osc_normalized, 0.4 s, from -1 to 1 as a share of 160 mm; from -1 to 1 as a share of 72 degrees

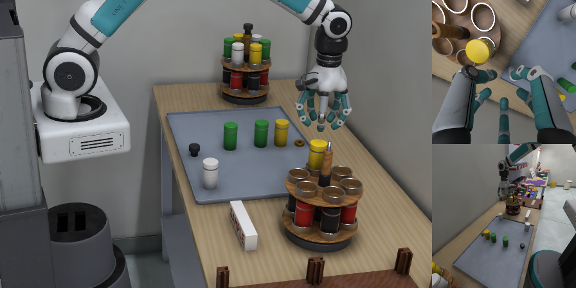R 639 -156 238, 0 -1 -100, 55 84 -1, 52, tips 0 -34 146, 32 -11 146, 20 27 147, -20 28 147, -32 -11 147. Base. Camera -131 -1327 873, 34 82 -46, 93 -37 3

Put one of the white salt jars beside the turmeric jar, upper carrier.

[0.188, 0.288, -0.382, -0.001, -0.001, 0.037, 0.35, 0.000, 0.000, 0.000, 0.000, 0.000, 0.000, 0.000, 0.000, 0.000, 0.000, 0.000, 0.000, 0.000, 0.000, 0.000, 0.000, 0.000, 0.000]
